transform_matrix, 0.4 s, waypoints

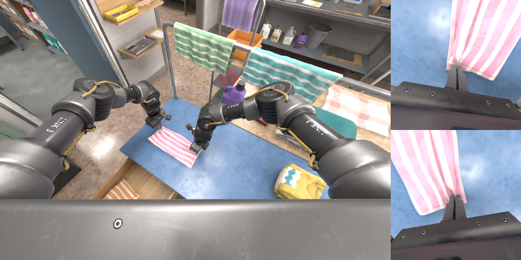R 459 -11 883, 7 12 -99, 83 -55 0, 2. L 603 214 884, 0 0 -100, -84 55 0, 2. Base. Head 0 58. Camera 119 0 1624, 53 0 -85, 0 -100 0
right matrix: 0.546 0.835 0.073 0.459 0.826 -0.551 0.116 -0.011 0.137 -0.003 -0.991 0.883; gripper: 0.002
left matrix: -0.549 -0.836 0.001 0.603 -0.836 0.549 -0.001 0.214 0.000 -0.001 -1.000 0.884; gripper: 0.002
base: 0.000 0.000 0.000
head: -0.001 1.013

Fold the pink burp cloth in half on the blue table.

right matrix: 0.543 0.837 0.073 0.447 0.829 -0.548 0.116 -0.004 0.137 -0.003 -0.991 0.902; gripper: 0.004
left matrix: -0.549 -0.836 0.001 0.590 -0.836 0.549 -0.001 0.224 0.000 -0.001 -1.000 0.902; gripper: 0.004
head: 0.000 1.013
